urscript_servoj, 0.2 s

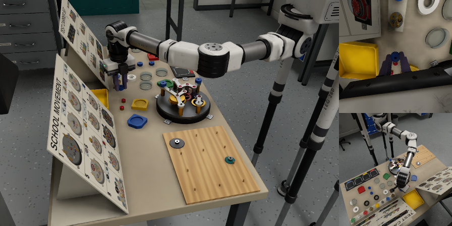R joints -24 91 91 75 89 90 20, 837 -146 45, 0 0 -100, -95 -32 0, 22. Torso joints 645. Base. Camera 920 882 702, -21 -77 -61, -97 24 4
servoj([-0.4134, 1.5899, 1.5862, 1.3048, 1.5454, 1.5621, 0.3568])
rq_move(203)
set_torso([0.645])
set_base([0.000, 0.000, 0.0000])

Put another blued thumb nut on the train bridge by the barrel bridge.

servoj([-0.4357, 1.5963, 1.5827, 1.3510, 1.5403, 1.5655, 0.2502])
rq_move(254)
set_base([0.000, 0.000, 0.0003])
